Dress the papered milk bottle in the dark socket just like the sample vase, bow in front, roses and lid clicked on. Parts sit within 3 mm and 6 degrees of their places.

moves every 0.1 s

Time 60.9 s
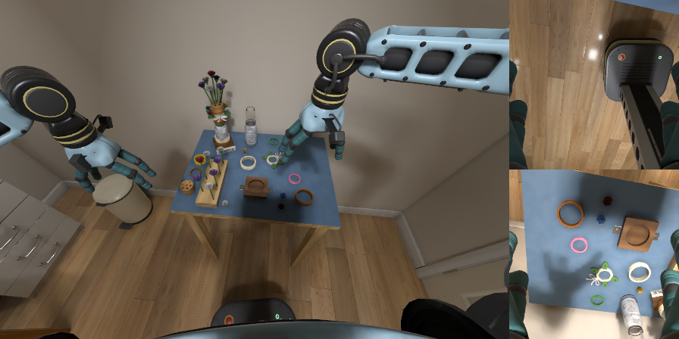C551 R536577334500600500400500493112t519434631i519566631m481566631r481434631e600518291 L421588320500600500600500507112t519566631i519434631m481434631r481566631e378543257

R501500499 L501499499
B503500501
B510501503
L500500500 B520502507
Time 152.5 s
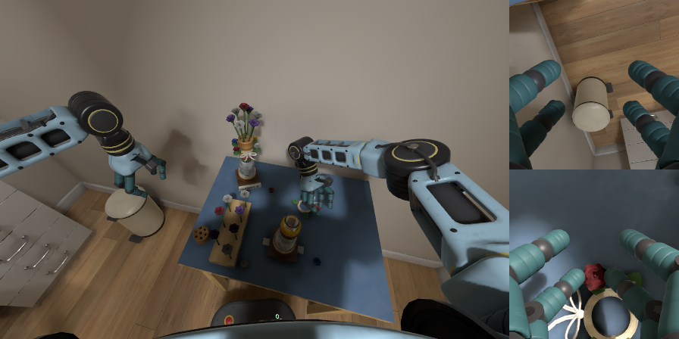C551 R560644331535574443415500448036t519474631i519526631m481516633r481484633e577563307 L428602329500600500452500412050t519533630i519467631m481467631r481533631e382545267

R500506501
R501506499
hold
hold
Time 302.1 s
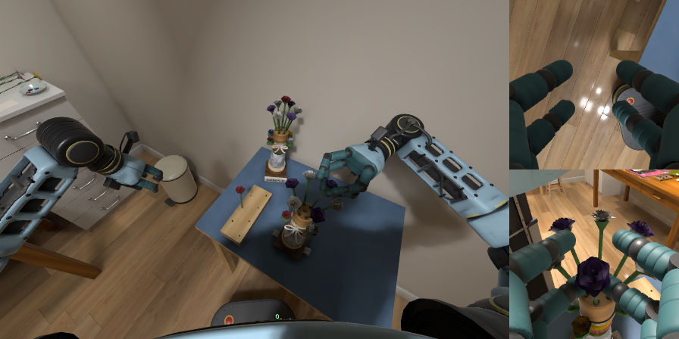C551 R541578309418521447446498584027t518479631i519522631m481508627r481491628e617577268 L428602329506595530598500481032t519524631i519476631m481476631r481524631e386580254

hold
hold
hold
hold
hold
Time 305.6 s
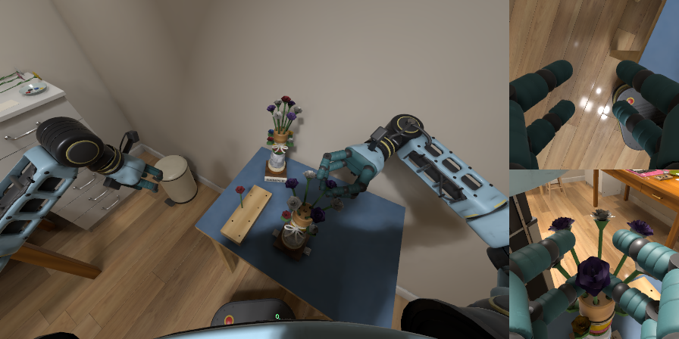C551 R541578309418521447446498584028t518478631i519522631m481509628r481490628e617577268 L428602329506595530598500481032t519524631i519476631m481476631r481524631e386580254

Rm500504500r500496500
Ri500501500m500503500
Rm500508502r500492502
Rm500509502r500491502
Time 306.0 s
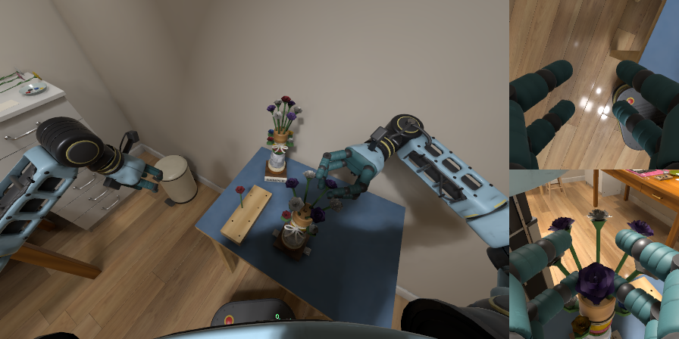C551 R541578309418521447446498584032t518476631i519524631m481515629r481484629e617577268 L428602329506595530598500481032t519524631i519476631m481476631r481524631e386580254

Rm500509502r500491502
Rm500506502
Rt500501500m500504501
Rr500498501
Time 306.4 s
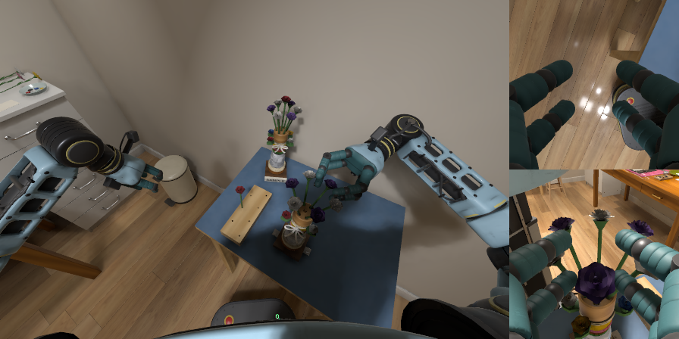C551 R541578309418521447446498584032t518476631i519524631m481522631r481478630e617577268 L428602329506595530598500481032t519524631i519476631m481476631r481524631e386580254

hold
hold
R509498504 L507500499503505499500t500497500i500502500m500503500r500498500
R518494510 L515501499506510498500t500497499i500505499m500505499r500495499
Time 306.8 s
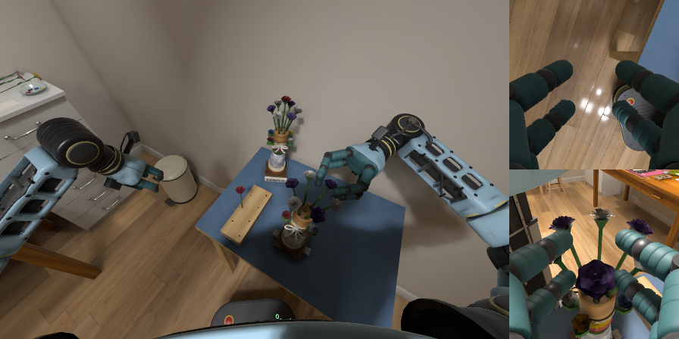C551 R543578310418521447446498584031t518477631i519524631m481523631r481476631e617577269 L429602329507595532598500478030t519523631i519477631m481477631r481523631e386580254

R524487514 L523502500509514496500t500499500i500501500m500501500r500499500
R524481514 L528503500510517496500t500497499i500505499m500505499r500495499
R518484512501502498500 L530503500511519495500t500500501i500500501m500500501r500501500
R512491509502503495500 L531503500511520495500m500499500
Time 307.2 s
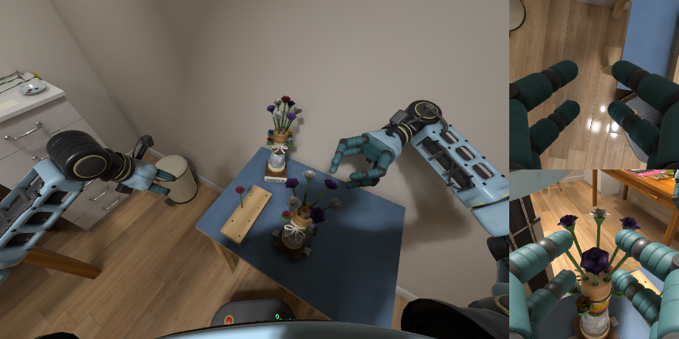C551 R550573315417522449447498585031t518477631i519524631m481523631r481476631e616575271 L439603330519590540591499458025t519521631i519480631m481480631r481520630e386582251

R508501508504507491500 L531503500511519494500r500502501
R506508508506509487500 L531503500511519493500i500499500m500499500
R506513510508512484500 L531504501511519492500
R506515510508513482500 L530503501510520492500
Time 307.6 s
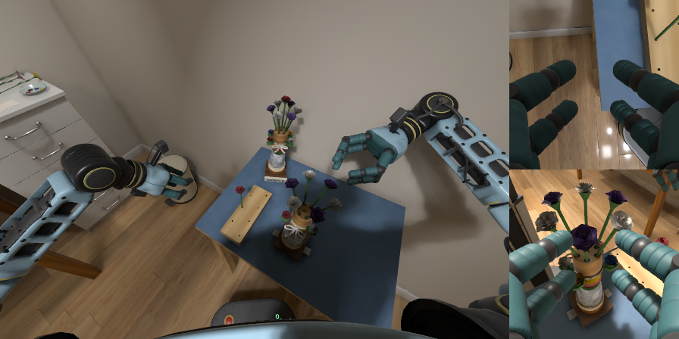C551 R553576319417539460457500590031t518477631i519524631m481523631r481476631e619571270 L451605330536582545578499438027t519522632i519479631m481478631r481522631e387585248

R506516511508513481500 L530503501509520491500
R506516511508513481500 L530503501509520491500
R505516511507513481500 L530504501508519490500
R505515511506513481500 L530504501508519490500
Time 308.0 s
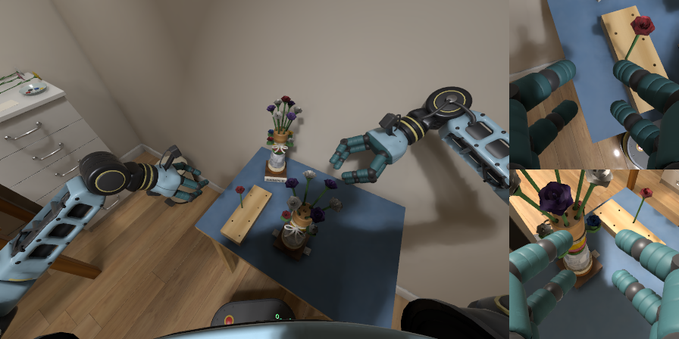C551 R555583324423560477472500596031t518477631i519524631m481523631r481476631e622566266 L462606331555572541561499421027t519522632i519478631m481478631r481522631e390589248

R505515511505513481500 L530503501507519490500
R505515511504513481500 L531503502507519489500
R505516511503513481500 L531503502506519488500
R505516511503513480500 L531504502505520488500
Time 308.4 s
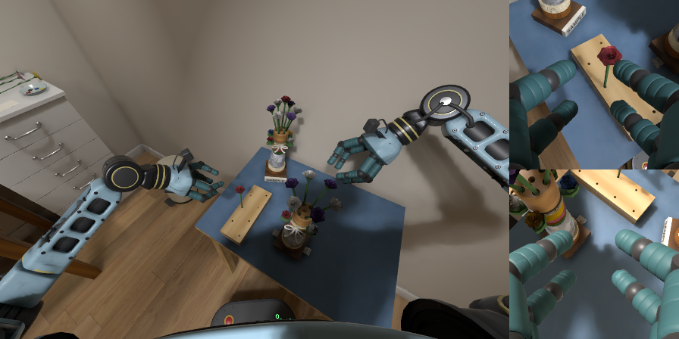C551 R557589329437577491487501599031t518477631i519524631m481523631r481476631e623563265 L473607332573561531540499408027t519522632i519478631m481478631r481522631e395594251

R505516511502513480500 L530503502505519488500
R504516511501513480500 L529503502505519489500
R504516511500513480500 L525503501504516490500
R504516512500513480500 L520502501503513493500
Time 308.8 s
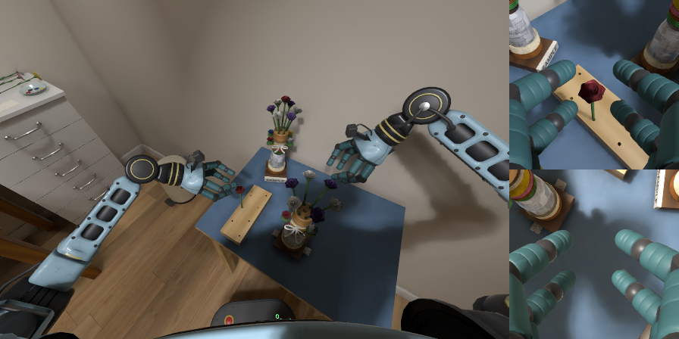C551 R559595333458591500503501600031t518477631i519524631m481523631r481476631e621564269 L484608332586549516519500402027t519522632i519478631m481478631r481522631e402598256

R504516512499513480500 L511501500
R504515511499513481500 L505500499501503498500
R503513509499511483500
R502510507499508486500
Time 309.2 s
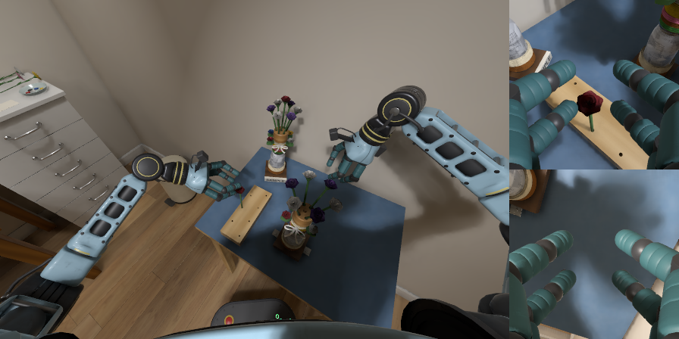C551 R562601338479598503518501598031t518477631i519524631m481523631r481476631e617567275 L486608332587547513514500401027t519522632i519478631m481478631r481522631e405599258

R501506503500505492500
R500502501500502496500
hold
hold
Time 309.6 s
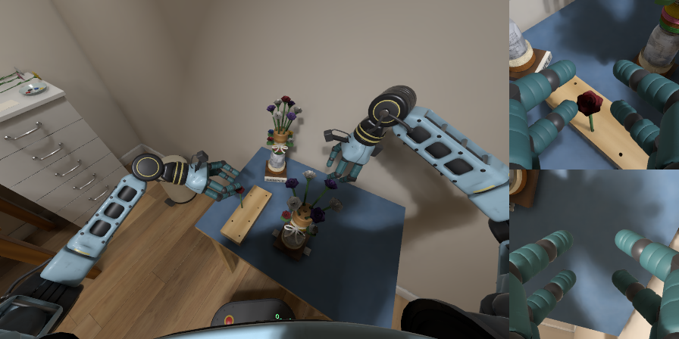C551 R562602339484599504521500598031t518477631i519524631m481523631r481476631e615568278 L486608332587547513514500401027t519522632i519478631m481478631r481522631e405599258

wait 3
L498500500
R499499499
hold
hold
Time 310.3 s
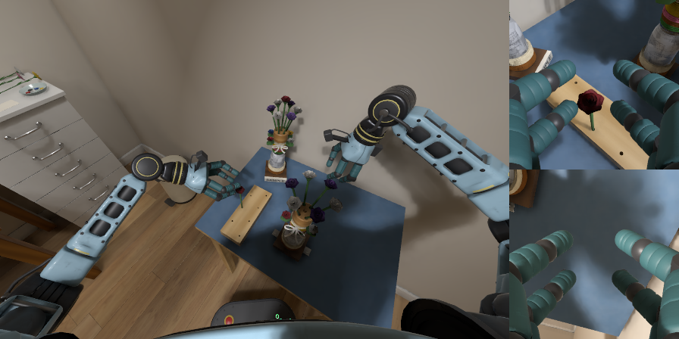C551 R562602339484599503521500598031t518477631i519524631m481523631r481476631e615568278 L486608333587547513515500401027t519522632i519478631m481478631r481522631e405599258

hold
L501513500499500501500
L503527502498500501500
L507532503497500501500
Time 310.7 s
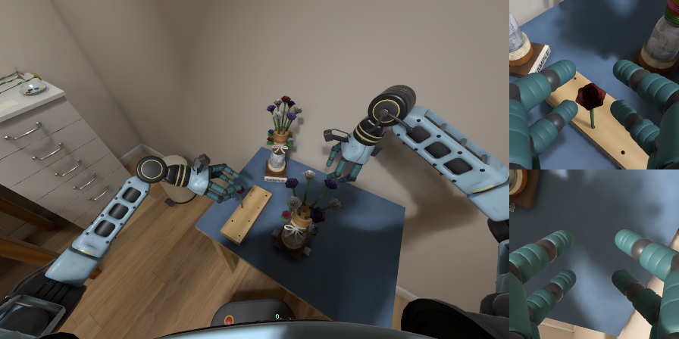C551 R562602339484599504521500598031t518477631i519524631m481523631r481476631e615568278 L486614333587547512514499401027t519522632i519478631m481478631r481522631e406600258

L510528503498500501500
L514520502
L514513502
L511507500
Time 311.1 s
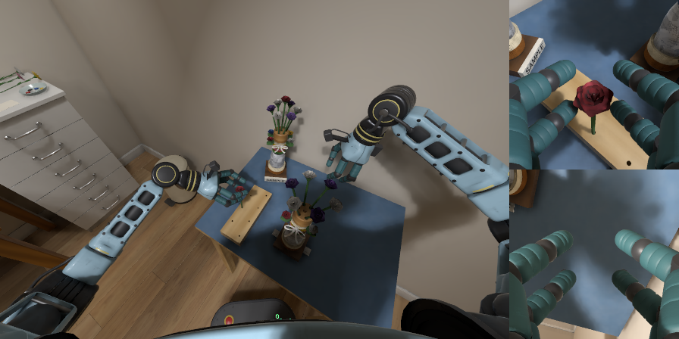C551 R562602339484599504521500598031t518477631i519524631m481523631r481476631e615568278 L491621334587548511514497401027t519522632i519478631m481478631r481522631e410602259

hold
hold
hold
Lm500502501r500497501
Lm500506499r500494499
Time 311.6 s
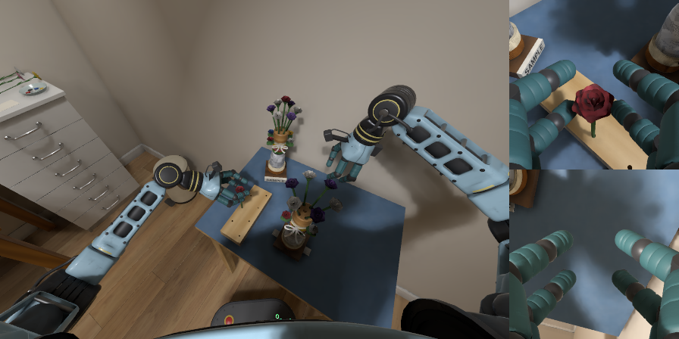C551 R562602339484599503521500598031t518477631i519524631m481523631r481476631e615568278 L492622334587548511514498401027t519522632i519478631m481479631r481521632e411602259

hold
Lm500506499r500494499
Lm500506499r500494499
Lm500505498r500495498
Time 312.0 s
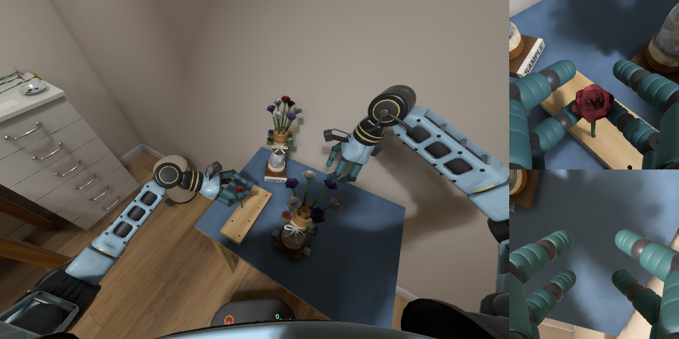C551 R562602339484599503521500598031t518477631i519524631m481523631r481476631e615568278 L492622334587548511514498401027t519522632i519478631m481486630r481514630e411602259

Lm500505498r500495498
Lm500505498r500495498
Lm500505498r500495498
Lm500505498r500495498
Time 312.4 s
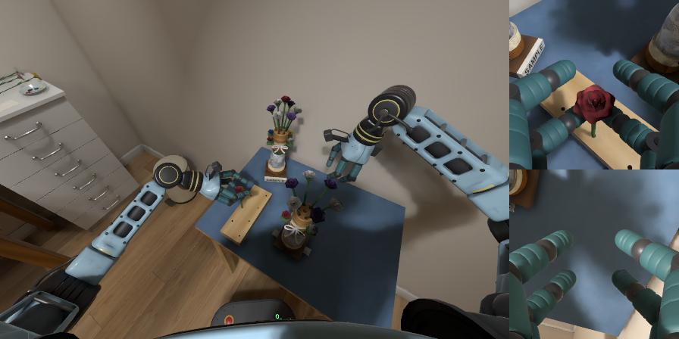C551 R562602339484599503521500598031t518477631i519524631m481523631r481476631e615568278 L492622334587548511514498401027t519522632i519478631m481491628r481509629e411602259

Lm500505498r500495498
hold
hold
L500487500
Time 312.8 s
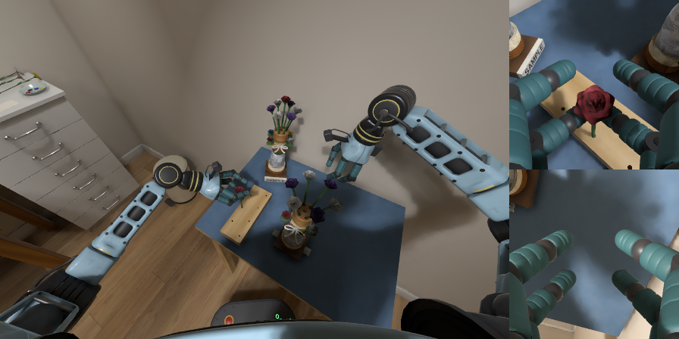C551 R562602339484599503521500598031t518477631i519524631m481523631r481476631e615568278 L492621334587548511514497401027t519522632i519478631m481491628r481509628e411602259

L500473500
L502459498
L505453495
L510446492500501500500
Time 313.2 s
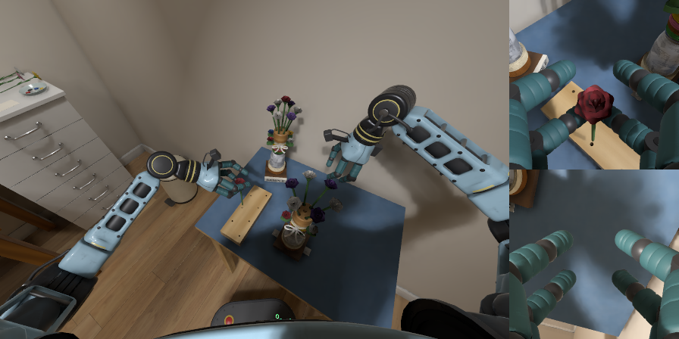C551 R562602339484599503521500598031t518477631i519524631m481523631r481476631e615568278 L493607334587549512515498401027t519522632i519478631m481491628r481509628e409600262

L513440490501502500500
L515436488501503499500
L516435487
L516435487500502499500
